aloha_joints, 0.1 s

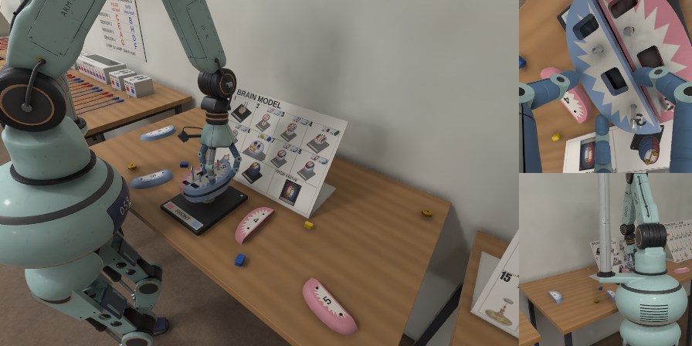R joints -16 27 128 -26 29 -31, 342 54 120, -6 -22 -97, 31 92 -22, 65, tips 0 -39 146, 37 20 146, -37 16 146. Torso joints 311. Base. Camera 349 -611 598, 14 80 -58, 99 -14 4
[-0.287, 0.473, 2.237, -0.460, 0.511, -0.543, 0.46, 0.000, -0.039, 0.146, 0.037, 0.020, 0.146, -0.037, 0.016, 0.146, 0.311, 0.000, 0.000, 0.000]

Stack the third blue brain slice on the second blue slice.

[-0.288, 0.468, 2.237, -0.457, 0.514, -0.547, 0.64, 0.000, -0.052, 0.146, 0.047, 0.027, 0.146, -0.048, 0.026, 0.146, 0.311, 0.000, 0.000, 0.000]
